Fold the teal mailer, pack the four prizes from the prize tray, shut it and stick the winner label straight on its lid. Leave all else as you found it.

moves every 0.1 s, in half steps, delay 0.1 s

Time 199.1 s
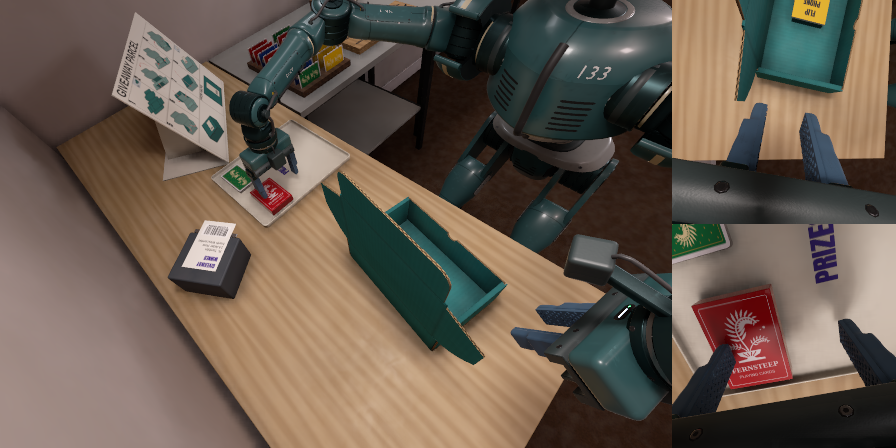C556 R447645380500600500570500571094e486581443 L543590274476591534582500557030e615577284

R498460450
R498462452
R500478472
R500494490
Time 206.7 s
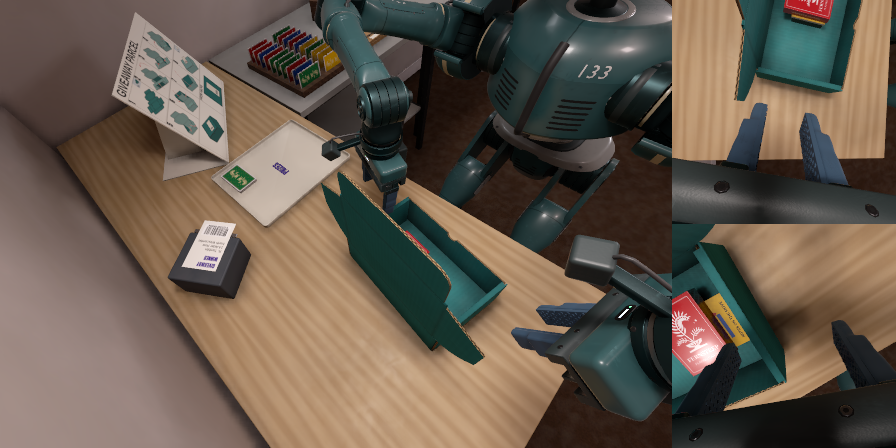C556 R504627353496600503467496594081e493568422 L543590274476591534582500557030e615577283

R412506592504542506504e492504586
R398512576504544508500
R388514559504546510500
R382516545502546510500
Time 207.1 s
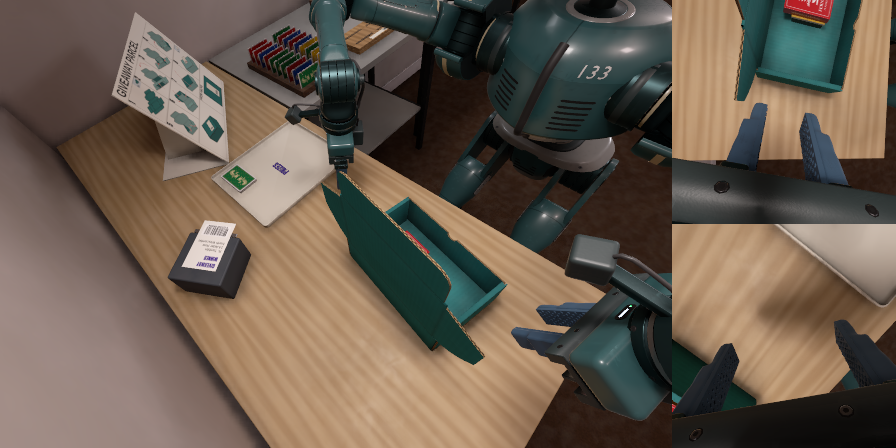C556 R484628371492599507499493600085e490570442 L543590274476591534582500557030e615577283

R378520537502544510504
R378522529502542510500
R376522525500544512500e494512480
R374522523500544512500e496512468
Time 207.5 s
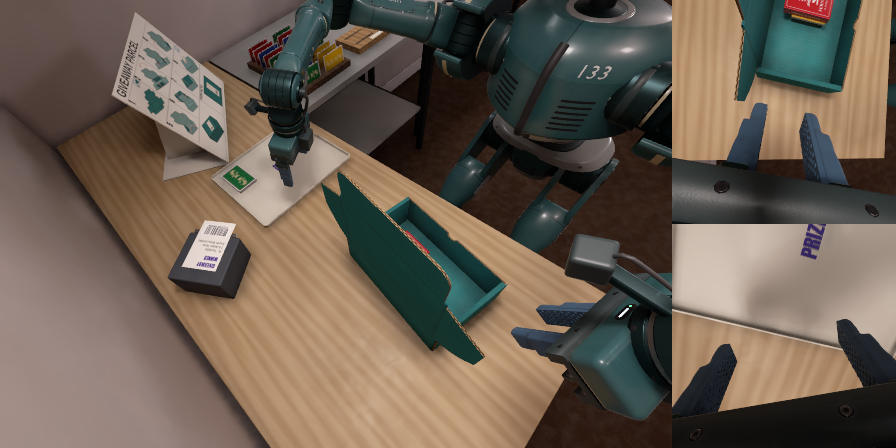C556 R453633380488599512538493592089e488575443 L543590274476591534582500557030e615577283

R378520521500540512504
R382522519498538514500
R388520517498538514500
R424514512498526510500e500518446
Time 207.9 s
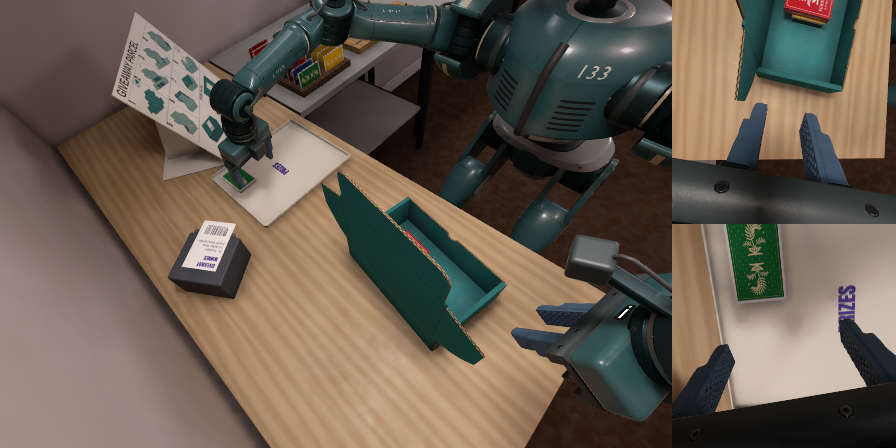C556 R427637385484597516564498577093e487580431 L543590274476591534582500557030e615577284

R470506502
hold
hold
hold
